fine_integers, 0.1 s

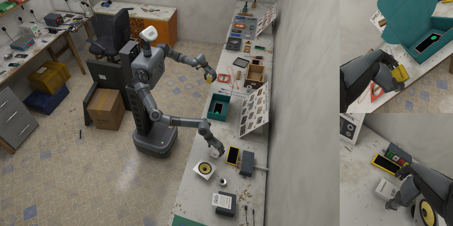R 738 -384 882, 0 1 -100, 99 -17 -1, 81, tips 16 -2 124, 28 95 125, 6 96 124, -17 95 121. L 505 246 962, -1 0 -100, -100 1 1, 46, tips 17 -15 124, 26 -77 125, 6 -78 125, -15 -77 121. Base. Camera 810 -1252 2260, -28 59 -76, 92 38 -5
73807,-38442,88180,-23946,-20180,-40,8079,1650,-175,12362,2799,9511,12488,560,9597,12435,-1694,9539,12125,50459,24557,96188,22144,-22275,-109,4578,1695,-1517,12377,2631,-7729,12464,560,-7761,12451,-1531,-7733,12090,0,0,0

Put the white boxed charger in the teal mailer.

73970,-38371,87840,-23905,-20234,-39,8017,1646,-73,12361,2843,9525,12486,560,9537,12435,-1717,9446,12125,50459,24564,96201,22144,-22276,-110,3092,1737,-2550,12276,2631,-7223,12439,560,-7491,12355,-1628,-7599,12075,3,0,3
